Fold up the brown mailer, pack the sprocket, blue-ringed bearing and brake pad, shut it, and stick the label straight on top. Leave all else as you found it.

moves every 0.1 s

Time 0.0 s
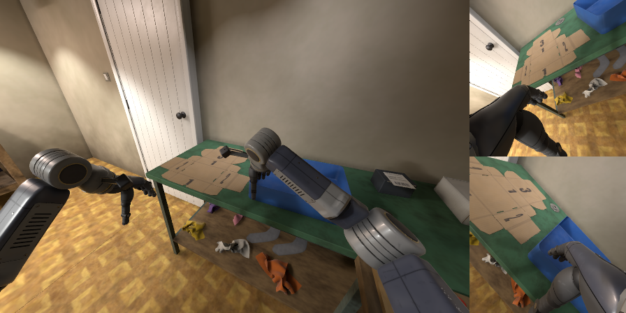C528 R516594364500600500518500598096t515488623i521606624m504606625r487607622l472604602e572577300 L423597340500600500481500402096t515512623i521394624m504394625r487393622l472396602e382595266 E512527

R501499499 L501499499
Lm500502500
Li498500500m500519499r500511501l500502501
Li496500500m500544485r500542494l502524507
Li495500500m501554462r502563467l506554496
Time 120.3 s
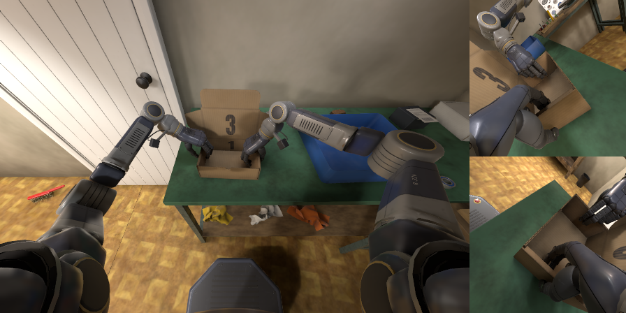C550 R520633350522598503403522489025t516533624i524574625m506572624r490541566l478539559e591570304 L464628353514599501401514504031t515477625i524431625m507430626r490460566l478461559e404600288 E500550

Rt504535483i498482496m499483494
Rt504533484i498485497r500500497l501501497
Rt504533484i499487497r500500497
Rm500489496r500500498l500500498
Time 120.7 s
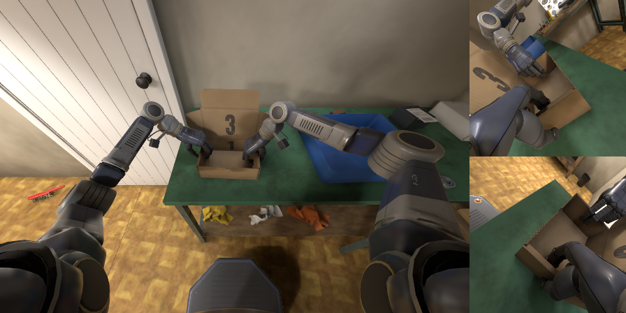C550 R521633350522597503403523489014t516537623i523567624m506564622r489544563l479540555e591570304 L463628353514599501401514504031t515477625i524431625m507430626r490460566l478461559e404600288 E500550

R502500500m500491497r500500498l500500498
Ri499493498m500493498r500500498l500500498
Rr500500498l500501498
R501500500r500500498l500501498
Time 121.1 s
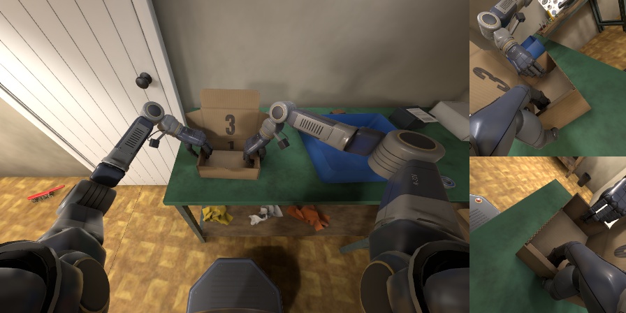C550 R521633350523597503403523489011t516539622i523565624m506563623r489546562l479540553e591570304 L463628353514599501401514504031t515477625i524431625m507430626r490460566l478461559e404600288 E500550

R501500500500501503500l500501498
R501499500500501504500l500501498
R501499500500502504500t503529484
R500498500500502504500
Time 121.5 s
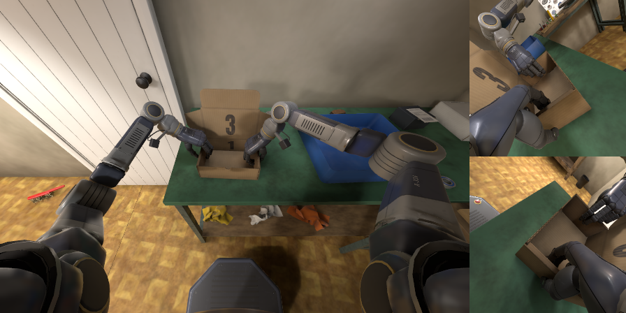C550 R521633350521598502403521489010t516539622i523565623m506563623r489547562l478542551e592570304 L463628353514599501401514504031t515477625i524431625m507430626r490460566l478461559e404600288 E500550

hold
R501498500
Lr499501504
hold
R500498500500502503500
Rt503529485 Lr500500503
hold
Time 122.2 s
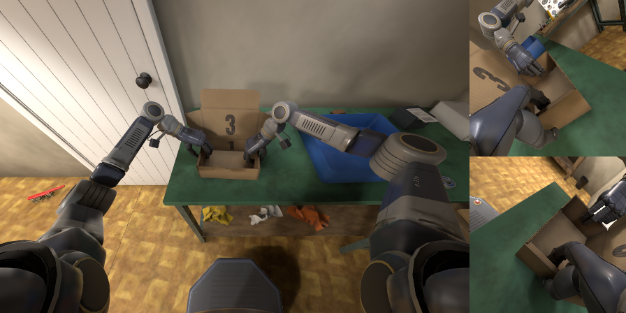C550 R521633350520598502403520488010t516539622i523565623m506562623r489548562l478542551e592571303 L463628353514599501401514504031t515477625i524431625m507430626r489461566l478461559e404600288 E500550

R501498501500501503500t502529485
hold
R502498500500500503500 Lr501500503
R504498500500498503500
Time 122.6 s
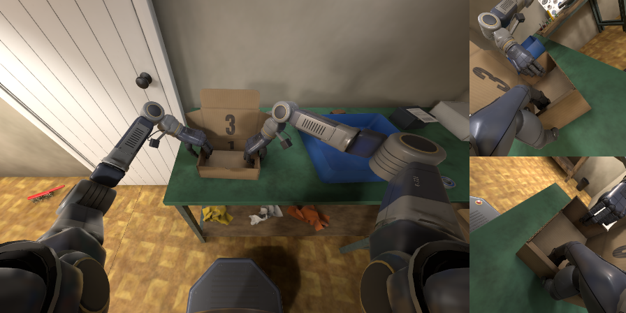C550 R522633350519598503403520486009t516539622i522565623m506562623r489548562l478542551e592571303 L464628353514599501401514504031t515477625i524431625m507430626r490460566l478461559e404600288 E500550

R505498500500497503500
R506499500500498502500
R507499500500499502500i500493498
R507499500499500502500t502531484i500488497m500490497
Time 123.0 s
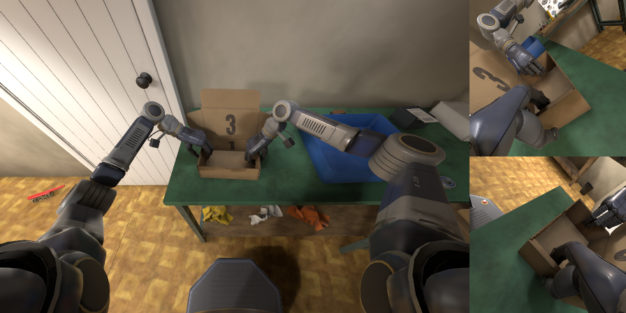C550 R523633350519598504404520481007t516541622i523565624m506562622r489548562l478542551e592571303 L464628353514599501401514505031t515477625i524431625m507430626r490460566l478461559e404600288 E500550

hold
R505499501500501503500t501530484
Rt501530484
R504499500
hold
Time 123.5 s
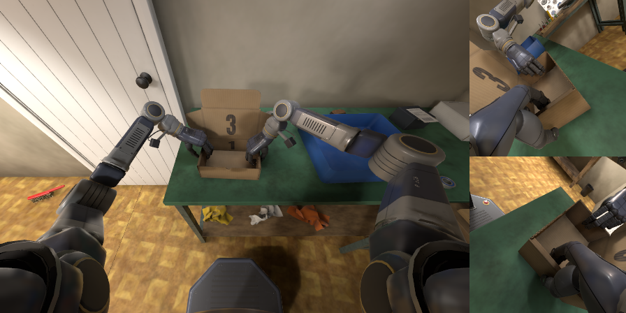C550 R523633350519598504404519480005t516542622i524564624m506560623r489548563l478542551e592571303 L464628353514599501401514505031t515477625i524431625m507430626r490460566l478461559e404600288 E500550

Lr499501502
hold
R503500500500502501500
R503501500500503501500
R502502500500503500500
R501504501500504499500e499497501 Lr501501501
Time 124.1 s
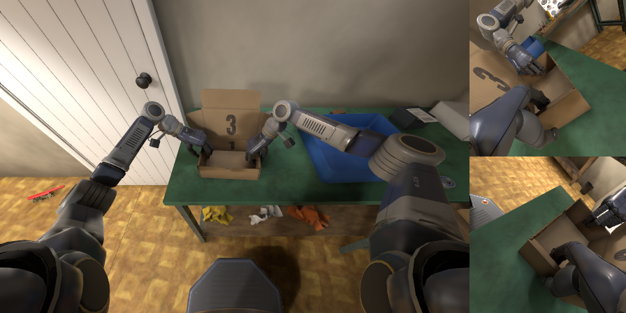C550 R523633350520598504404520481005t516542622i524564624m506560623r489547563l478542551e592571303 L464628353514599501401514505031t515477625i524431625m507430626r489460566l478461559e404600288 E500550

R500505501500504498500
R499506501500504498500
R499507501500503499500
R499508501500502499500
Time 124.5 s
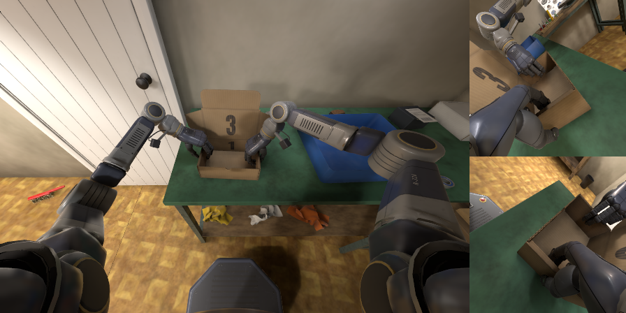C550 R522634350523597503404524486005t516542623i524563623m506560623r489547562l478542551e591570305 L464629353514599501401514505031t515477625i524431625m507430626r490460566l478461559e404600288 E500550

R500508501500502499500
Rt504531483i498490497m499491496
hold
hold
R499505500t502521490i499494498m500494497r500499499
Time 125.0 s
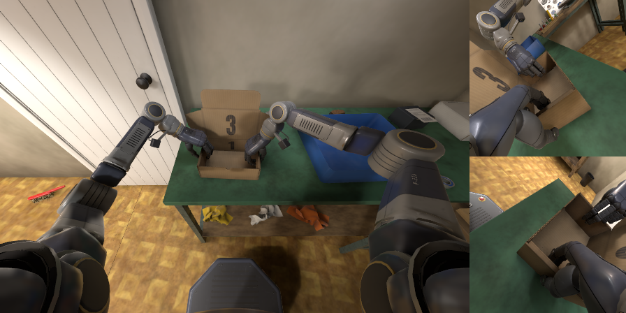C550 R522634350524597503404525487005t516542623i523562623m506560622r489547562l478542550e591569305 L464629353514599501401514505031t515477625i524431625m507430626r490460566l478461559e404600289 E500550

R498503500t500505498i500499499m500499499r500499500
R498502500t500499500i500501500m500501500r500500501
R497499499500501501500t500498500i500503501m500503501r500501500
R497492499500502502500t500498500i500504501m500504501r500501500 Lr499501502
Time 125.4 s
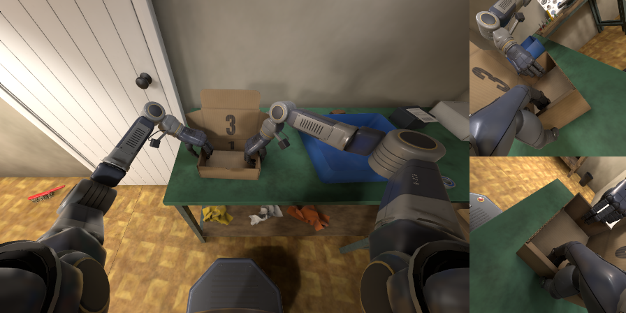C550 R522633350524597503404524488011t516538623i523565624m506562623r489547562l478542551e591569304 L464629353514599501401514505031t515477625i524431625m507430626r490460565l478461559e404600288 E500550

R498486499500504504500t499494500i500506501m500506501r500499500l500500501
R500483499500506510500t499487500i500506500m500506501r500496501l500499501
R504484500500508517500t499485501i500504501m500504502r501494503l500498505e521512483 Lr500501503
R508492500500509520500t499490501i500500501m500503502l500499504e524522477
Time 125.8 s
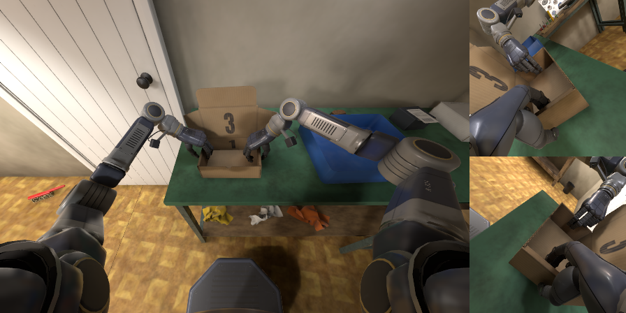C550 R521627349507600501400507497031t515524624i523571625m506568625r490544566l478540554e597572300 L464629353515599501401515505031t515477625i524431625m507430626r489460566l478461559e405600288 E500550

R510500500500509521500t500497501l500499502e522529475
R506505500500506516500t500501500r500496501l501498503
R502507500500503509500r500497501l501499503 Lr501500502
R499507500500501504500r500499500l501499502
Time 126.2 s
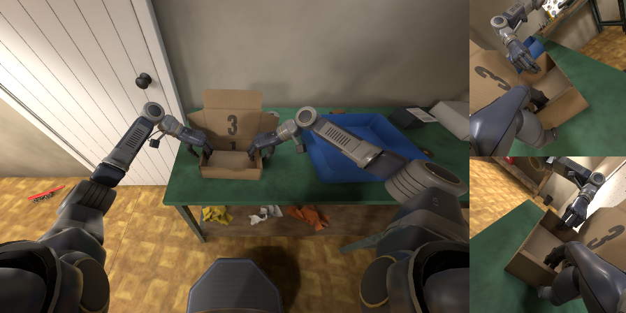C550 R522628350486599501401486504031t515523624i523570625m506569625r490539566l479539558e603581292 L464628353515599501401514505031t515477625i524431625m507430626r490461567l478461559e404600288 E500550

R500509499l500500502
R500513499 Lr500500501
R501518499r500500502
R502519499r500500503l500501501
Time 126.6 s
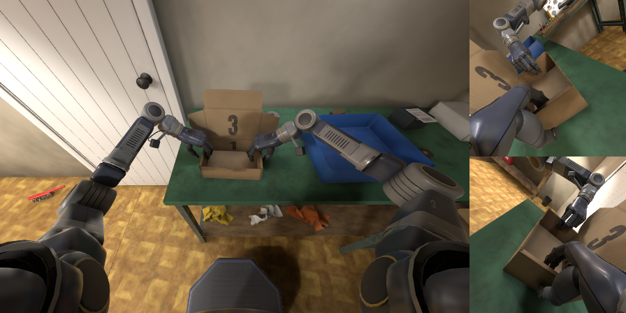C550 R522630351485599503401485504031t515523624i523570625m506569625r490541561l478538559e603583292 L464629353515599501401515505031t515477625i524431625m507430626r490460567l478461559e404600289 E500550

R503519499r500500504 Lr500501500
R503519499
Rr500499506 Lr500501499
Rr500498507
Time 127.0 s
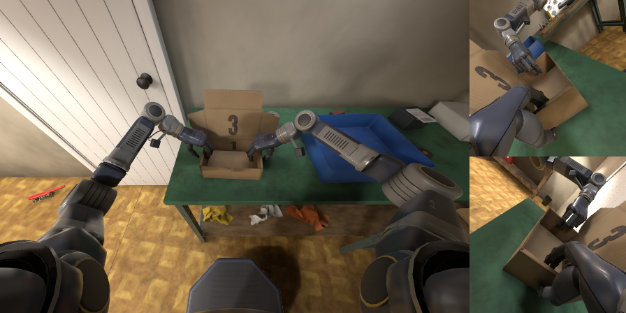C550 R521630351486599504401485504031t515523624i523570625m506569625r490542559l478539560e603584292 L464629354515599501401515505031t515477625i524431625m507430626r490460567l478461559e405600289 E500550

R504517498r500498509
R504514498r500498510
R504511498r500498511
R503508498 Lr500502499
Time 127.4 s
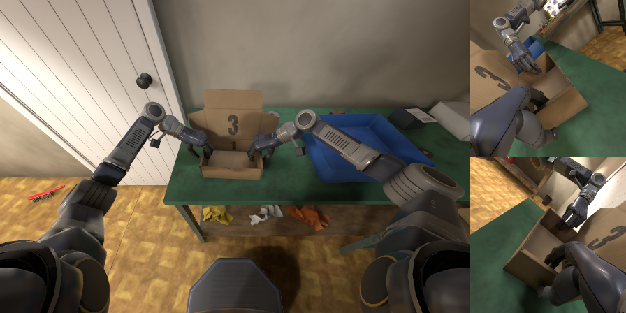C550 R522629351486599504401486504031t515523624i523570625m506569625r490541563l478539560e603583292 L464629353515599501401515505031t515477625i524431625m507430626r490460566l478461559e404600289 E500550

R502506499r500499510
R501507499r500499510
Rr500499510
hold
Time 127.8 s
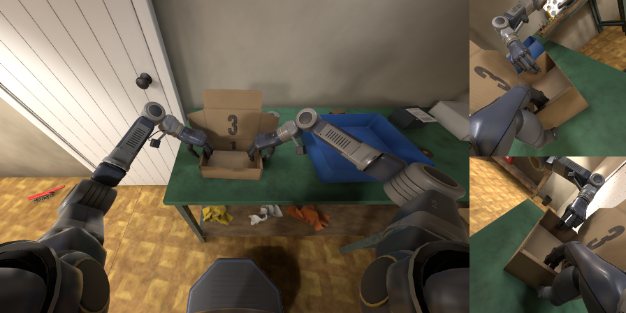C550 R522629350486599503401486504031t515523624i523570625m506569625r490538567l478539560e603583292 L464629353514599501401514505031t515477625i524431625m507430626r490460565l478461559e404600289 E500550

hold
R502505499 L499505499r500501501
R504498499r500501508e501495501 L501500498
R505482499e503488501 L503486497
R506466496498502500500r500500505e507480499 L505469495499498500500
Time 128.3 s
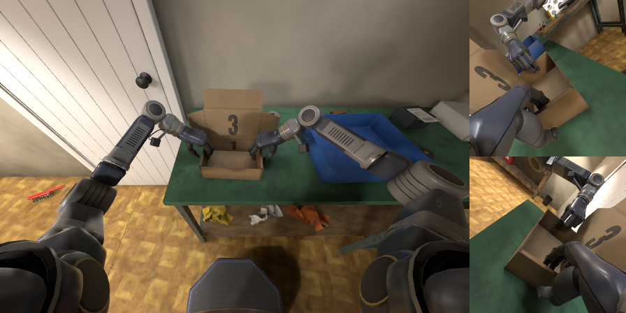C550 R524625349486599502401486504031t515523624i523570625m506569625r490539574l478539560e605580290 L465626352514599500401514504031t515477625i524431625m507430626r490461566l478461559e404599288 E500550

R511458487498508499500r500499497e516475489 L501459490499494500500r500499500
R518460479498515498500r500500494e523474478 L494460483499489501500
R524469472498523497500r500500494e528473466 L487469476499481502500
R529479467498528496500r500501496e531472453 L482479471499475503500
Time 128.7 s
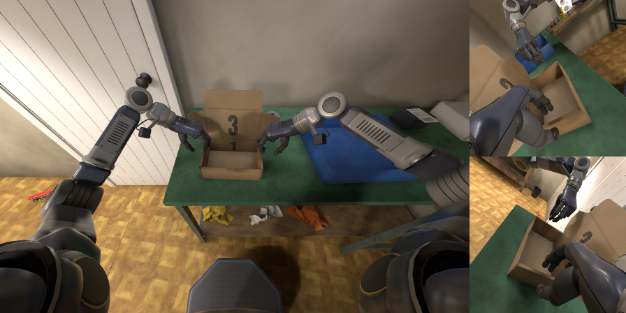C550 R531609342490599502404489526031t515523624i523570625m506569625r490539569l478539560e615569281 L462610345512599501402512487031t515477625i524431625m507430626r490460566l478461559e398596284 E500550

R531483465498530496500r500501497e527467449 L480484468498473504500e487502480
R530483465497530496500r500501499 L480486468497472504500e478503468
R529485465497529496500r500501499 L479487467498472503500e476499466
R527485468497527496500 L478486467498472503500
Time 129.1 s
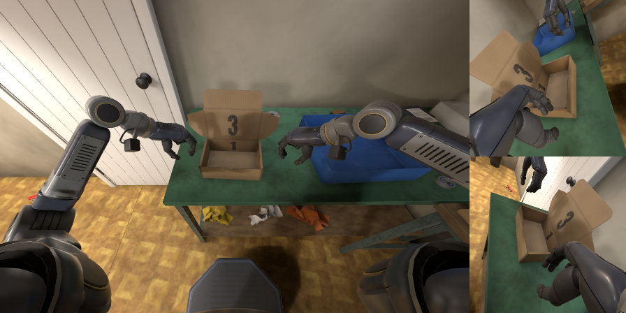C550 R545602327497600502425496566031t515523624i523570625m506569625r490540567l478539560e624553257 L453604332505600502415506447031t515477625i524431625m507430626r490460566l478461559e388597269 E500550

R520490476498520497500 L480487469498473503500
R513494485498513498500e501492480 L482488472498475503500
R506497494499507499500e501501493 L487491479498481502500
R502499498e500502500 L492494487498488502500
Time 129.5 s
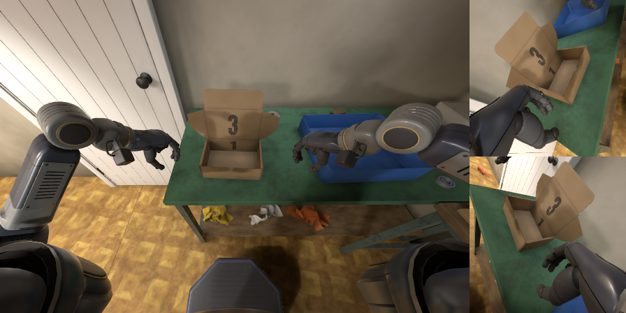C550 R552598321500600500441500581031t515523624i523570625m506569625r490540566l478539560e625547247 L446599320501600501440501420031t515477625i524431625m507430626r490460566l478461559e383596260 E500550

Re500500501 L496497493499494501500
hold
hold
hold
